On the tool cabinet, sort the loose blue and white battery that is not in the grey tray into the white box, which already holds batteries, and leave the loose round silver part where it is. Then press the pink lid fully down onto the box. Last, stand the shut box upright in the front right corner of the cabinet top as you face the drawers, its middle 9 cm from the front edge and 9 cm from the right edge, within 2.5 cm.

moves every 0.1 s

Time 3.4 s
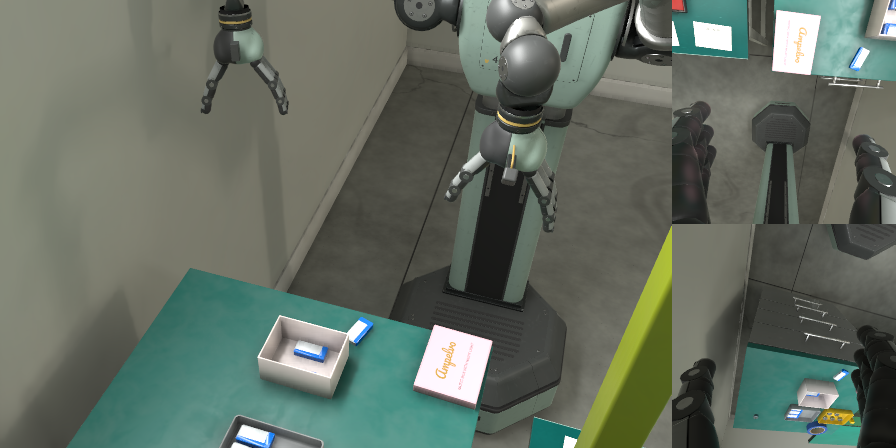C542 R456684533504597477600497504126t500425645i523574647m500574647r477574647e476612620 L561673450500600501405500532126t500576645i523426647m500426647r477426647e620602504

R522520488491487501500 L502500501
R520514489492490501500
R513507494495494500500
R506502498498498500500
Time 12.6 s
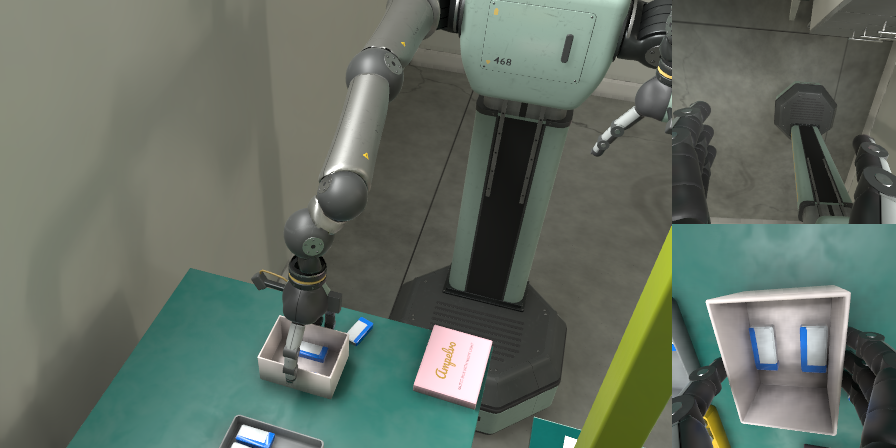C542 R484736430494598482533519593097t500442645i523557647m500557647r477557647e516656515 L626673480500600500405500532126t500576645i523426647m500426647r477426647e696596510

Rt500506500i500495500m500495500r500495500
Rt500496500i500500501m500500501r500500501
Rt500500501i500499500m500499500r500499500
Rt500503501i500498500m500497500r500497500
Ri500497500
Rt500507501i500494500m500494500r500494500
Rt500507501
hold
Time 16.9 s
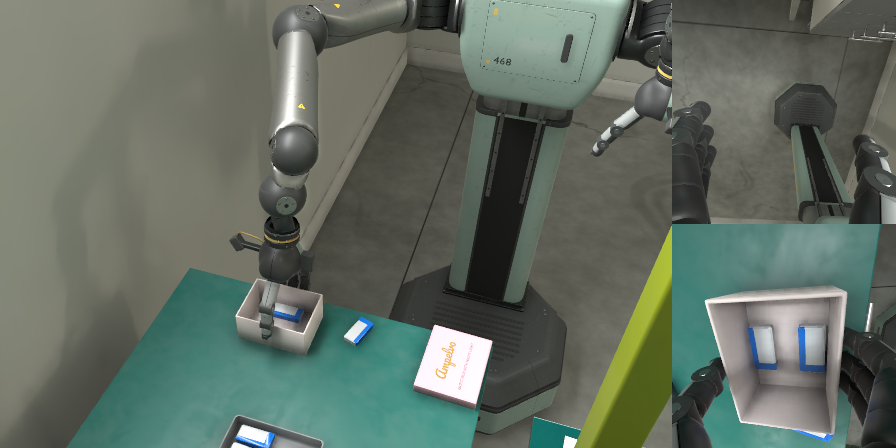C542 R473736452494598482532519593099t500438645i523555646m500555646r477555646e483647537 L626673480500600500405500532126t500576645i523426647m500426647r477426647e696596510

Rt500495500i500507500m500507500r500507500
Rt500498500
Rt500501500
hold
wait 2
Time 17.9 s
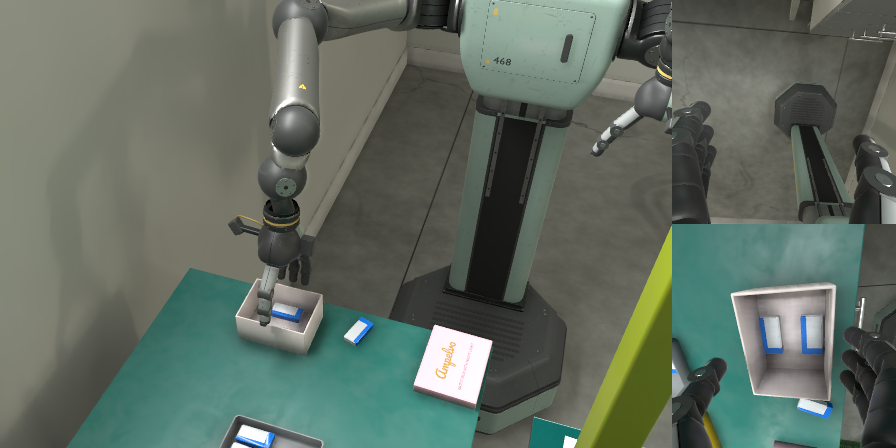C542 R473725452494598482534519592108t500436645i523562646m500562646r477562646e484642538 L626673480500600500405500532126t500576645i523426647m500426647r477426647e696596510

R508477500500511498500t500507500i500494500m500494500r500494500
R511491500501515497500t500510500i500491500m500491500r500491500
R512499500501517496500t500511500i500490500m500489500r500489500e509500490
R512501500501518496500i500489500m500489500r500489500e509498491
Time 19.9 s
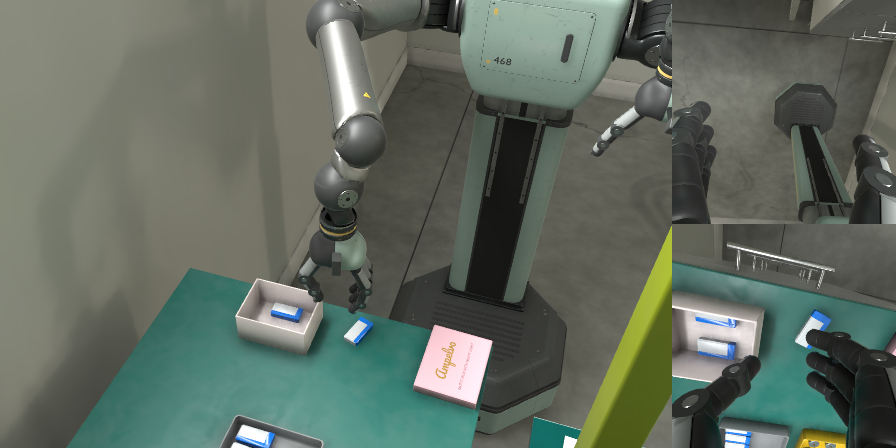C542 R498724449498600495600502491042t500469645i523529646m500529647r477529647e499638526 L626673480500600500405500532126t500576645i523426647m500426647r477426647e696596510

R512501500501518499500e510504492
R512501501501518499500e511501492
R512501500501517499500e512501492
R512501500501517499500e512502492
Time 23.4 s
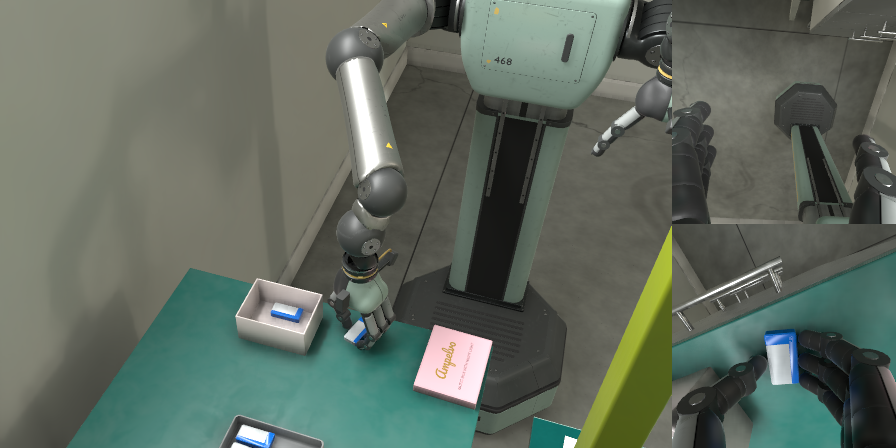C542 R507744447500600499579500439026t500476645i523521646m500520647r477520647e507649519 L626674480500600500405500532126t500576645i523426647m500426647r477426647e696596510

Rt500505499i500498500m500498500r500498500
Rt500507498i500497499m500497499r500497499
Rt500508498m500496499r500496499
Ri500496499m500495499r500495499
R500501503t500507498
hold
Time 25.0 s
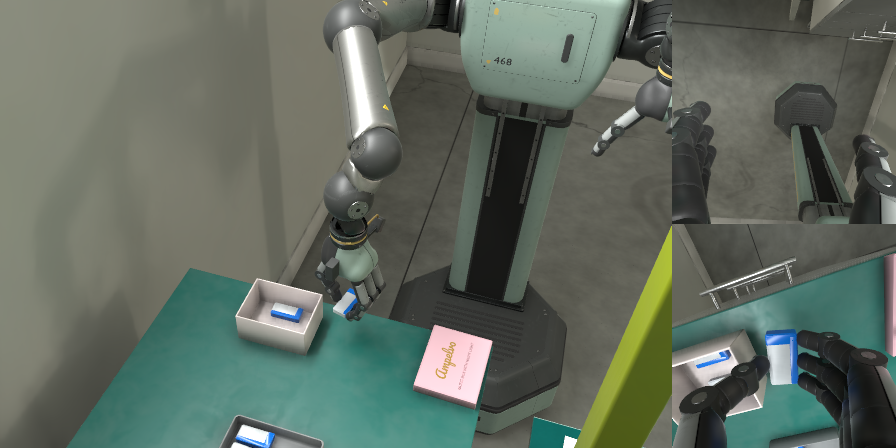C542 R501723448500600499585500447024t500478644i523520646m500519646r477519646e506636522 L626673480500600500405500532126t500576645i523426647m500426647r477426647e696596510

R455486506501489500500
R451497507500489500500
R452500507500490500500
R459501507500492500500
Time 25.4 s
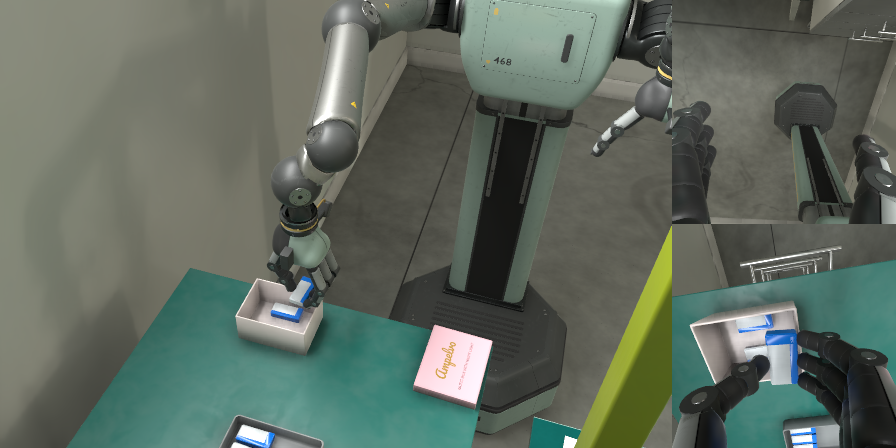C542 R481720450500600500592500461024t500478644i523520646m500519646r477519646e506638522 L626674480500600500405500532126t500576645i523426647m500426647r477426647e696596510

R470500506499494500500e505516494
R485500504499496500500e504513495
hold
R501499502500500501500
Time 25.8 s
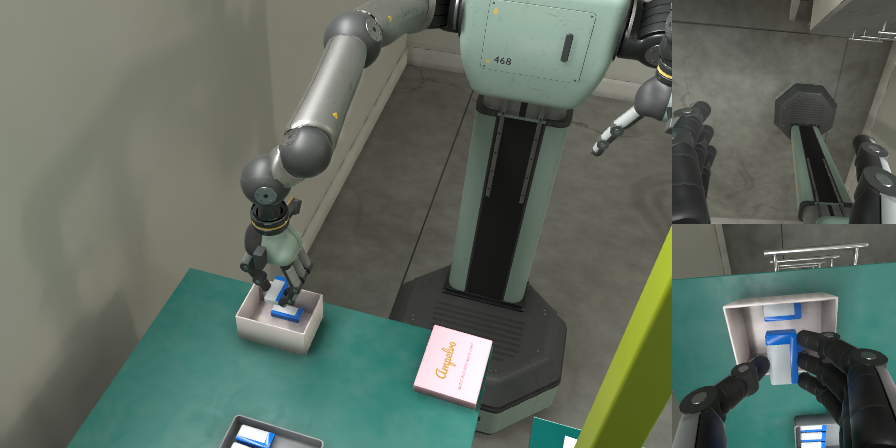C542 R472720451501600500595499467024t500478644i523520646m500519646r477519646e507642520 L626673480500600500405500532126t500576645i523426647m500426647r477426647e696596510

hold
R501501503
R501509503
R501519503500500501500
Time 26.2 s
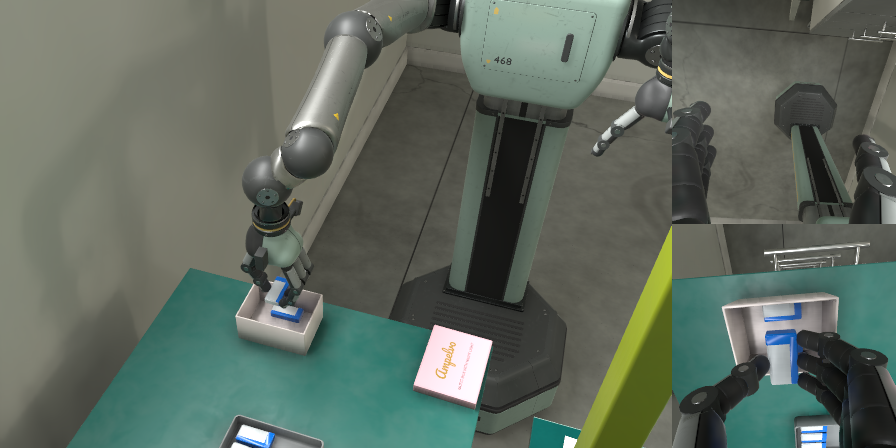C542 R473722451500600500594500467024t500478644i523520646m500519646r477519646e506643520 L626673480500600500405500532126t500576645i523426647m500426647r477426647e696596510

R501526503 L500499501
R501529502
R501528502
R501523502
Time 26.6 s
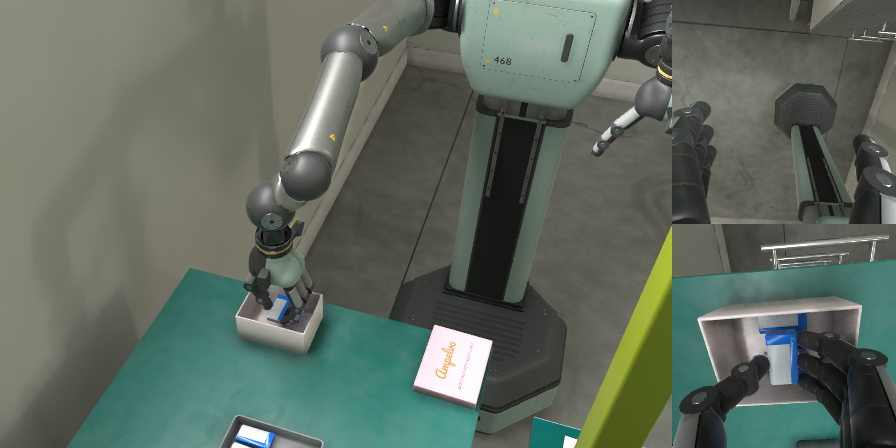C542 R472734451499600500595501467024t500478644i523520646m500519646r477519646e505649520 L626673480500600500405500532126t500576645i523426647m500426647r477426647e696596510

R501517503
R501514503
hold
R501502502
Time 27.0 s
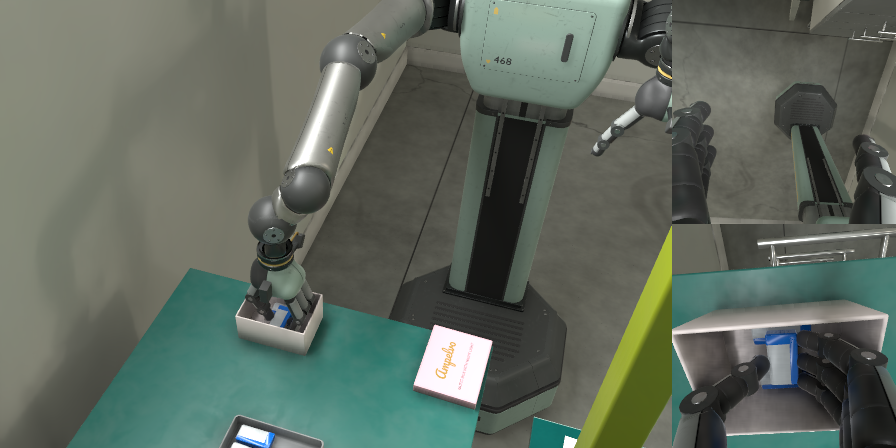C542 R473740451499600500595501467024t500478644i523520646m500519646r477519646e505653520 L626673480500600500405500532126t500576645i523426647m500426647r477426647e696596510

hold
hold
Rt500505499m500497499r500497500
Rt500502500i500499500m500499500r500499500
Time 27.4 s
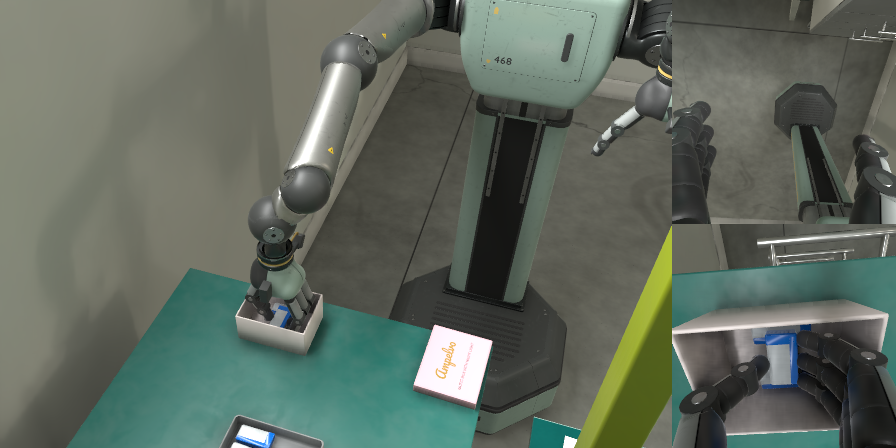C542 R473740451499600500594501467024t500477645i523520646m500519646r477519646e505653520 L626673480500600500405500532126t500576645i523426647m500426647r477426647e696596510

Rt500499500i500501500m500501500r500501500
hold
Ri500502500m500501500r500502500
Rt500499500m500502500r500502500
Rt500498500i500504500m500503500r500504500
R501500503
Ri500504501r500504501
Rt500500499
Ri500503501r500503501
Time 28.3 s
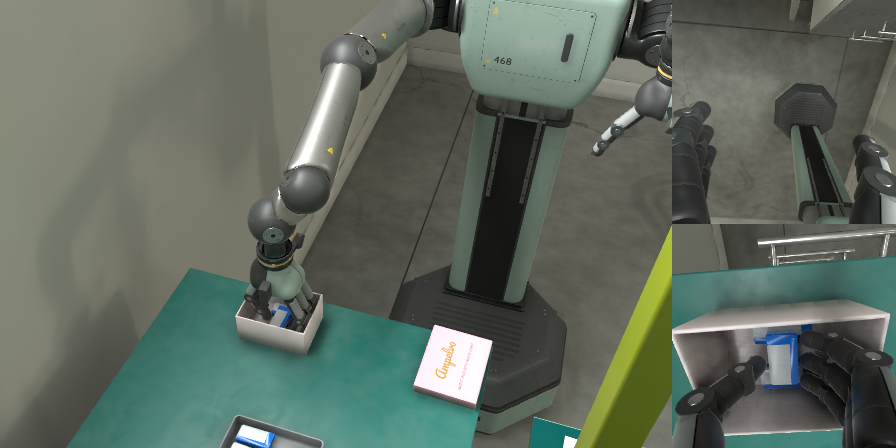C542 R472740451499600500594501467031t500475644i523524646m500523647r477522646e505653520 L626673480500600500405500532126t500576645i523426647m500426647r477426647e696596510

Rr500503501
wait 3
R501487503
R501472502500499500500
R504461501500496500500t500500501i500499500m500502500
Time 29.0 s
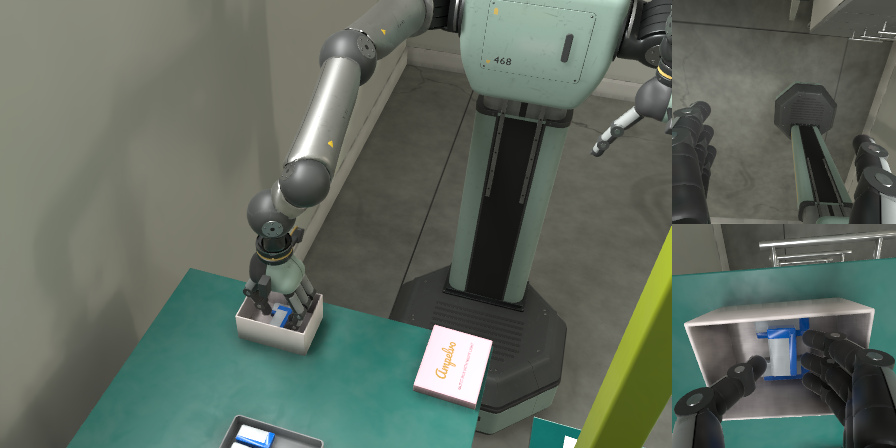C542 R472735451499600500595501468031t500475644i523526647m500523647r477524647e505649520 L626673479500600500405500532126t500576645i523426647m500426647r477426647e696596510

R508460501500492500500t500497501i500501500m500504500r500502500
R513474499500487500500t500494501i500505500m500507500r500506500
R516489498500483500500t500491500i500508500m500509500r500509500
R517497497500481500500t500489500i500511500m500511500r500511500
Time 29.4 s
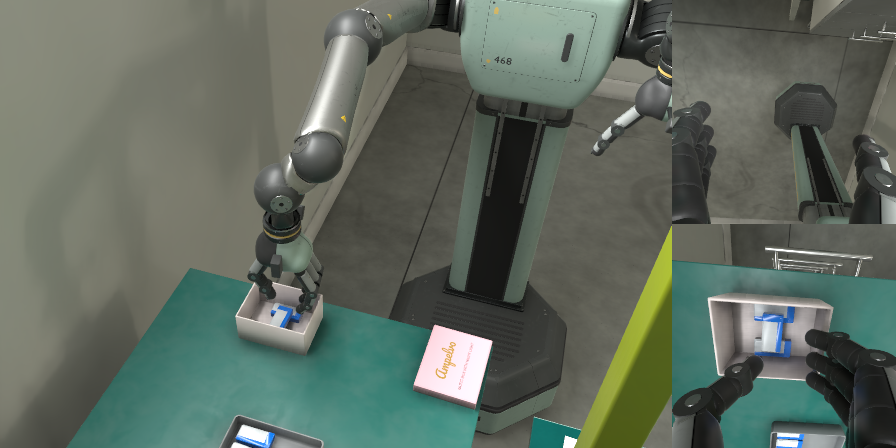C542 R477723449499600500599501486042t500470645i523529647m500530647r477529647e507641521 L626673480500600500405500532126t500576645i523426647m500426647r477426647e696596510

R515499497499481500500t500487500i500511500m500511500r500511500
R516500497499481500500t500487500i500512500m500512500r500512500
R516500498499482500500t500487500i500512500m500512500r500512500e504501498
R516499497499482500500t500487500i500512500m500512500r500512500e507502496
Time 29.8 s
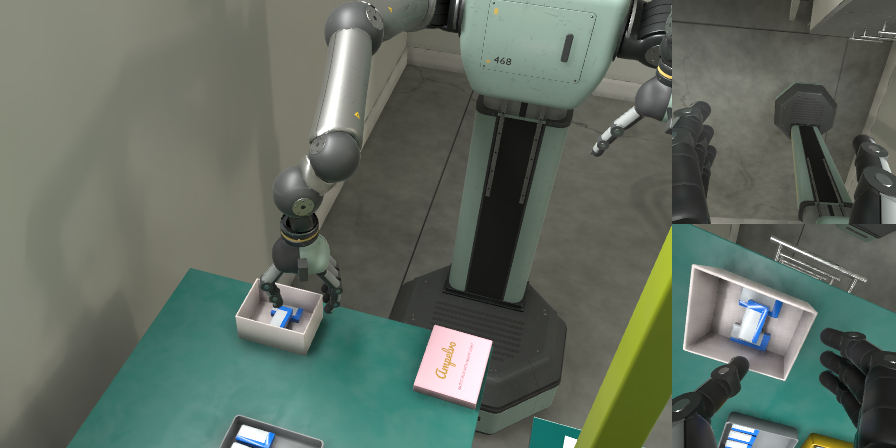C542 R484723447499600499599501514070t500456645i523543647m500543647r477543647e507638521 L626673480500600500405500532126t500576645i523426647m500426647r477426647e696596510

R515500497499482500500t500487500i500512500m500511500r500512500e506504496
R516499497499481500500t500488500i500511500m500511500r500511500
R516500498500482500500t500487500i500511500m500511500r500511500
R516499497499482501500t500488500i500511500m500512500r500511500e508503495
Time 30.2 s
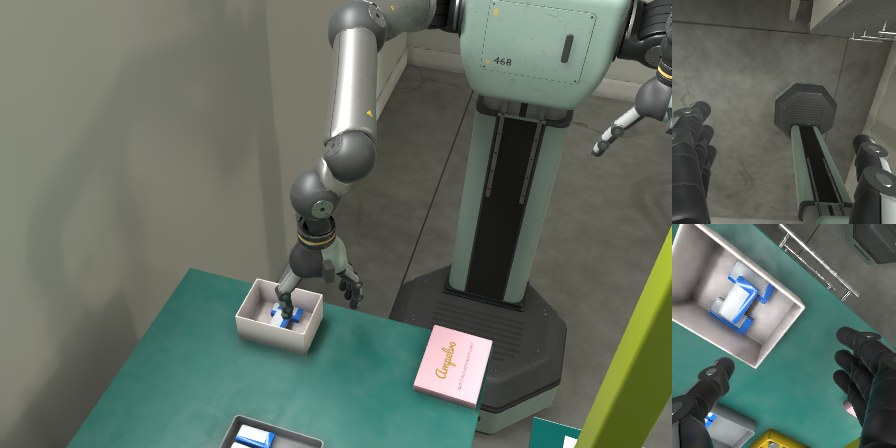C542 R491723445499600498591502541098t500442645i523557647m500557647r477557647e509637520 L626673480500600500405500532126t500576645i523426647m500426647r477426647e696596510

R516500497499482501500t500490500i500509500r500509500
R515500497499481500500t500492499m500505499
R516500496500481500500r500502499
R515500497500482501500t500499500e511504494
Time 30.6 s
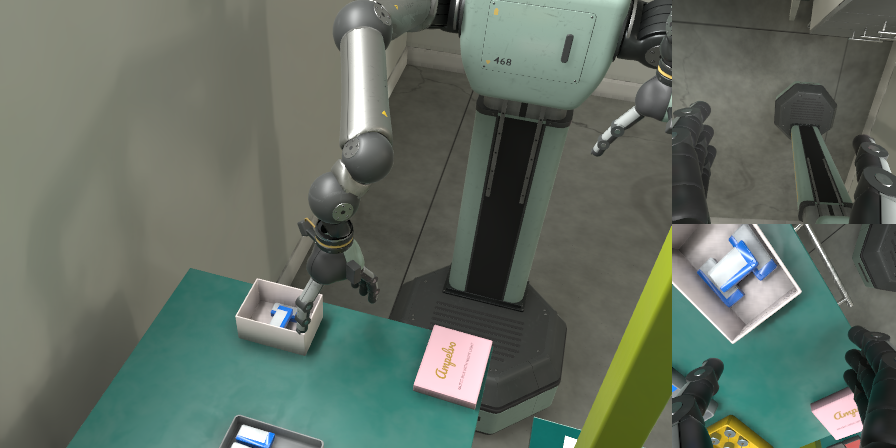C542 R497724443499600497576503565116t500432645i523566647m500566647r477566647e511637519 L626673480500600500405500532126t500576645i523426647m500426647r477426647e696596510

R516500497499482500500m500501500e508504495
R516500497499481500500e509503495
R515500497499482501500e510506494
R516500497499482501500e510503495
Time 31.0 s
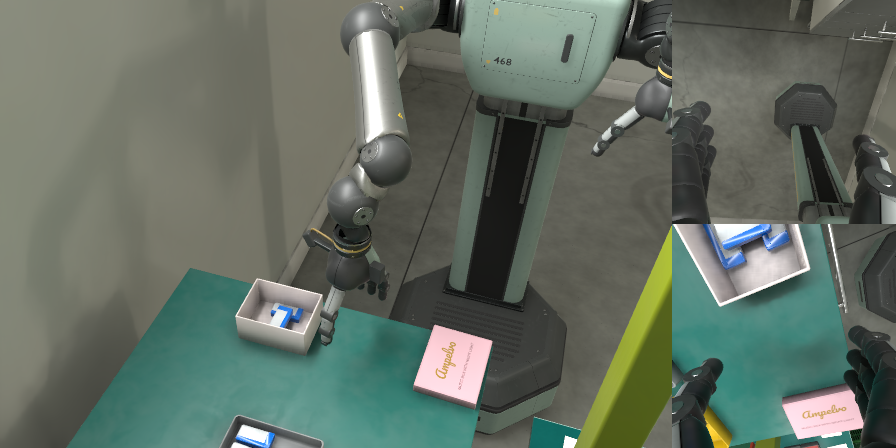C542 R504724440499600496555504583117t500432645i523566647m500567646r477566646e514638518 L626673480500600500405500532126t500576645i523426647m500426647r477426647e696596510

R516501497500482500500e510502496
R516500497500481500500e511504495
R515500497499481501500e511506494
R515501497499482501500
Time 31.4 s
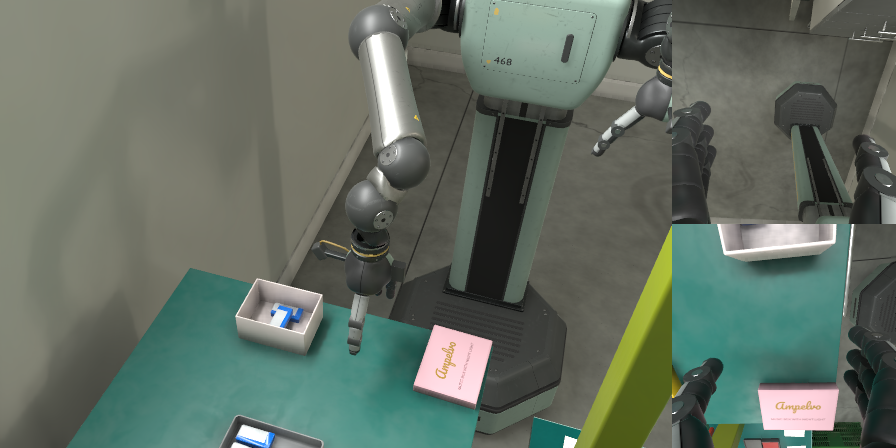C542 R511724438499600495530505595117t500432645i523566647m500567646r477566646e517638517 L626673480500600500405500532126t500576645i523426647m500426647r477426647e696596510

R515502497499482501500
R515501497500481501500e514506494
R515500497500482501500
R516501497499482501500
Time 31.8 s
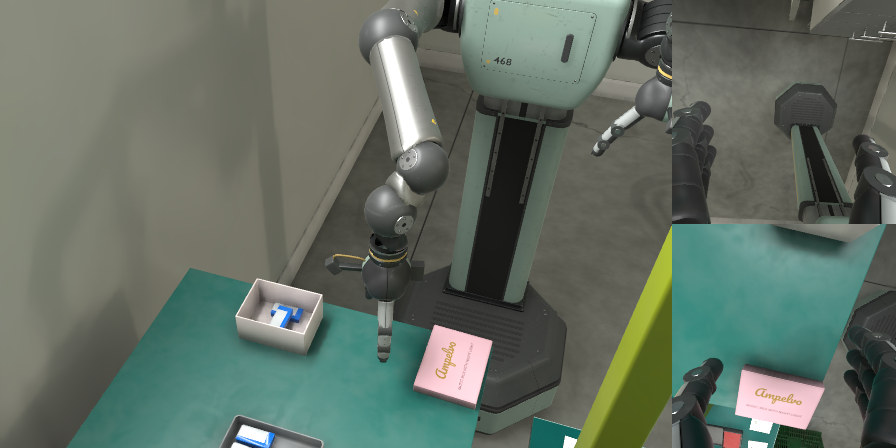C542 R518725436499600495502505600117t500432645i523566647m500567647r477566646e522639515 L626673480500600500405500532126t500576645i523426647m500426647r477426647e696596510

R515501497499482500500e512506495
R515501497500481500500e512508495
R515502497499482501500e513506495
R516501497499482501500e514507495
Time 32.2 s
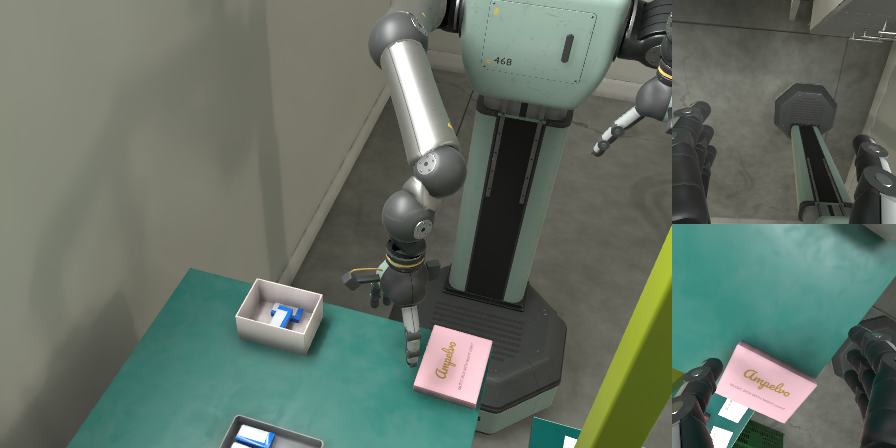C542 R525726433499600493474506596117t500432645i523566647m500567647r477566646e526640514 L626673480500600500405500532126t500576645i523426647m500426647r477426647e696596510

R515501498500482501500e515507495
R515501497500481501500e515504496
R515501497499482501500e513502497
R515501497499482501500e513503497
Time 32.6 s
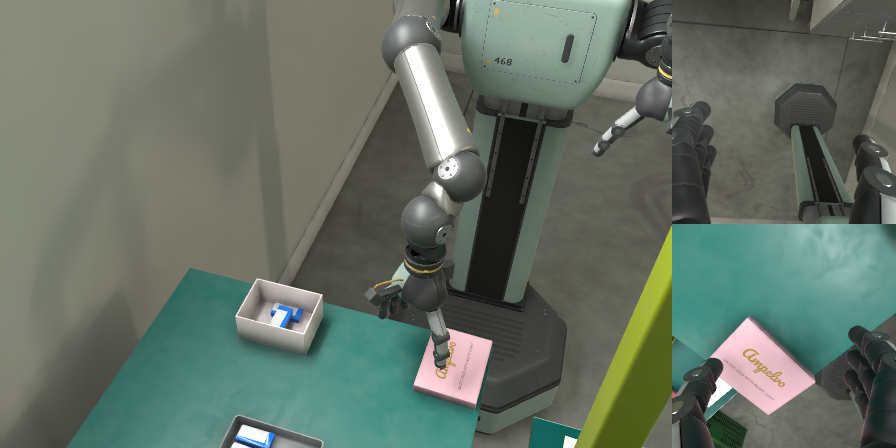C542 R531727431499600493449506586117t500432645i523566647m500567647r477566646e531640512 L626673480500600500405499532126t500576645i523426647m500426647r477426647e696596510

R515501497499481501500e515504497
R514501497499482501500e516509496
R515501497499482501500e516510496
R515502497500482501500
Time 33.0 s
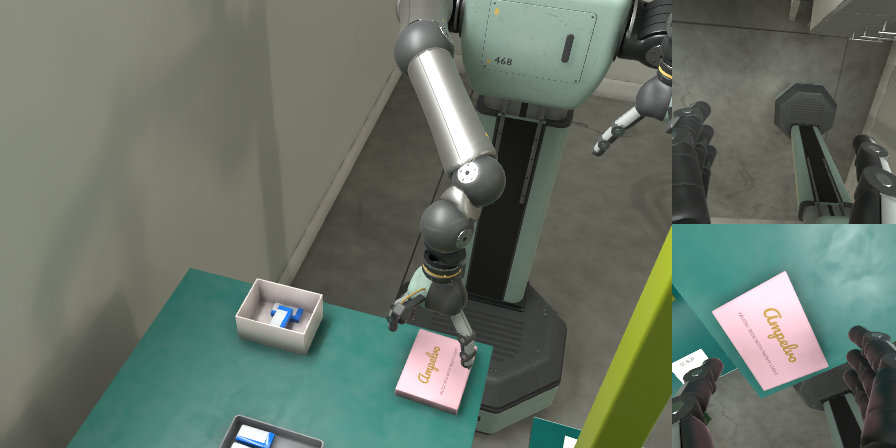C542 R538727429499600492427505568117t500432645i523566647m500567647r477566646e536642511 L626673480500600500405500532126t500576645i523426647m500426647r477426647e696596510

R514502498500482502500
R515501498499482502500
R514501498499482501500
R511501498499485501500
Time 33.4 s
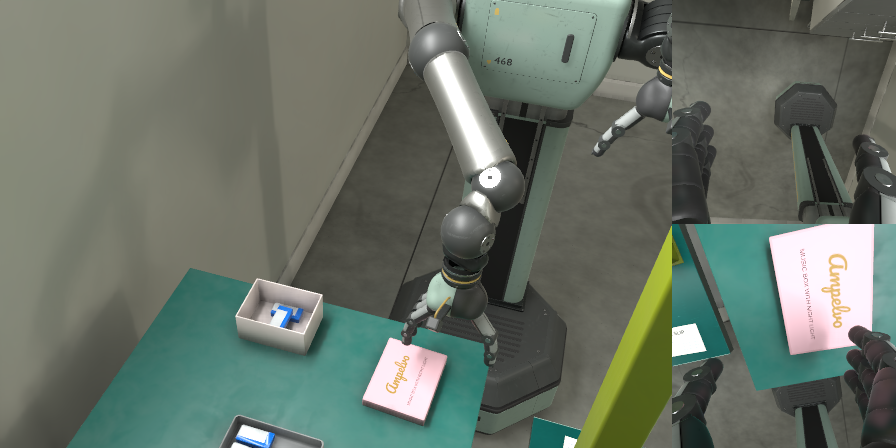C542 R545729427499600492411503545117t500432645i523566647m500567647r477566646e542643511 L626673480500600500405499532126t500576645i523426647m500426647r477426647e696596510

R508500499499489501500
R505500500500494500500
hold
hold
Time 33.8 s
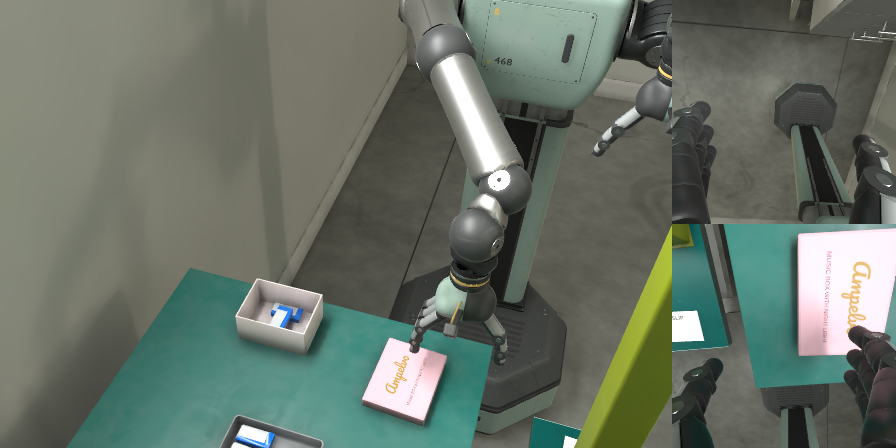C542 R547729426499600492406502535117t500432645i523566647m500567647r477566646e544643510 L626673480500600500405499532126t500576645i523426647m500426647r477426647e696596510

R499499503
hold
R497499503
R487501503499501501500
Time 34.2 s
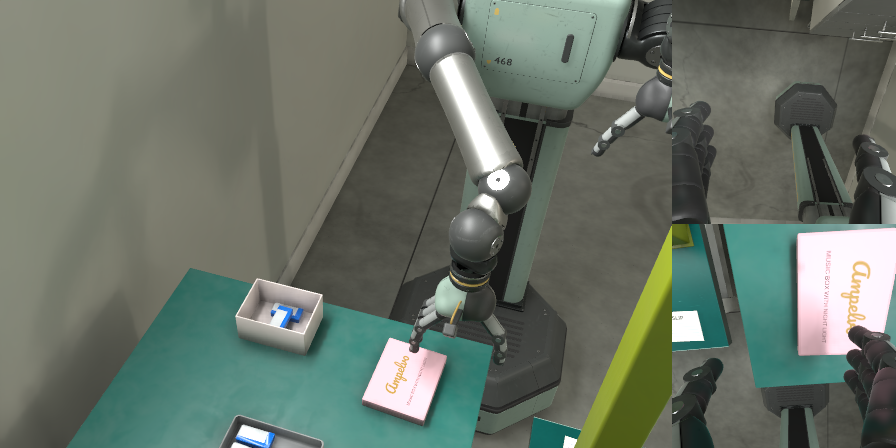C542 R547729426499600492406502535117t500432645i523566647m500567647r477566646e544643510 L626673480500600500405499532126t500576645i523426647m500426647r477426647e696596510

R475504504
R462507506499502501500e480509500
R456510507499503502500e480515500
R467519505e489521499
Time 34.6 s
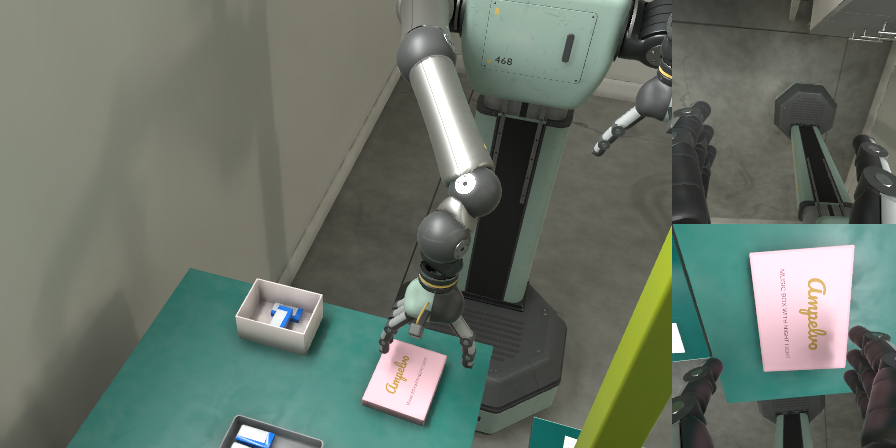C542 R533732427497599490408501538117t500432645i523566647m500567647r477566646e535645511 L626673480500600500405499532126t500576645i523426647m500426647r477426647e696596510

R484526502e499524497
R495524501e505523497
R499518501
R500509501499501500500
